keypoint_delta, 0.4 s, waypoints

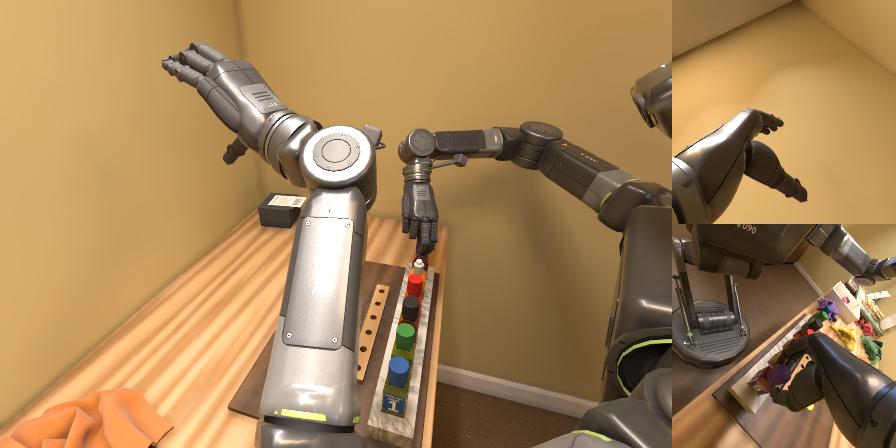R 193 432 667, -1 100 0, -2 0 -100, 37, tips 14 21 124, 24 73 125, 7 73 125, -10 40 66, -21 39 59. L -161 87 450, -74 34 58, 27 94 -21, 96, tips 15 12 123, 21 -106 124, 4 -106 125, -13 -107 122, -28 -104 102. Camera 574, -1 49 87, 100 2 0

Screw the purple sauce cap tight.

R500501498463500480535500522t501504500i500497500m500495500r500501498l501500499 L500500499501500501500500501
